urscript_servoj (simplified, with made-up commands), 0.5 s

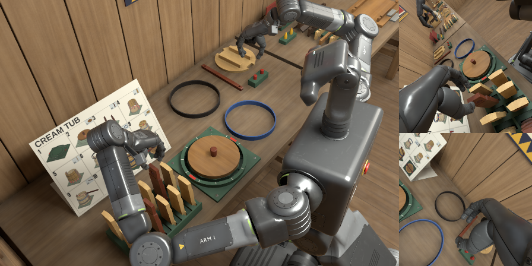R joints 103 81 -69 122 88 -84 33, 401 -330 302, 0 0 -100, 99 16 0, 40, tips 15 20 124, 24 74 126, 6 74 125, -10 40 66, -22 39 59. L joints 79 47 -51 90 113 -97 -53, 453 205 245, 0 -3 -100, 18 98 -3, 31, tips 15 -23 124, 24 -68 125, 6 -69 125, -10 -40 66, -21 -39 59. Torso joints 268. Base. Camera -66 707 1146, 38 -55 -74, -85 -53 -4
right: servoj([1.8024, 1.4106, -1.2047, 2.1318, 1.5319, -1.4618, 0.5729])
right: rq_move(150)
right: set_thumb([0.015, 0.020, 0.124])
right: set_index([0.024, 0.074, 0.126])
right: set_middle([0.006, 0.074, 0.125])
right: set_ring([-0.010, 0.040, 0.066])
right: set_little([-0.022, 0.039, 0.059])
left: servoj([1.3761, 0.8231, -0.8844, 1.5625, 1.9700, -1.6975, -0.9320])
left: rq_move(174)
left: set_thumb([0.015, -0.023, 0.124])
left: set_index([0.024, -0.068, 0.125])
left: set_middle([0.006, -0.069, 0.125])
left: set_ring([-0.010, -0.040, 0.066])
left: set_little([-0.021, -0.039, 0.059])
set_torso([0.268])
set_base([0.000, 0.000, 0.0000])

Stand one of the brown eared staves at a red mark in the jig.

right: set_thumb([0.015, 0.019, 0.124])
right: set_little([-0.021, 0.039, 0.059])
left: servoj([1.3056, 0.8349, -0.8877, 1.5717, 1.9466, -1.6525, -0.9782])
left: rq_move(189)
left: set_thumb([0.015, -0.027, 0.124])
left: set_index([0.023, -0.065, 0.125])
left: set_middle([0.006, -0.066, 0.125])
left: set_ring([-0.010, -0.041, 0.066])
set_base([0.000, 0.000, 0.0001])
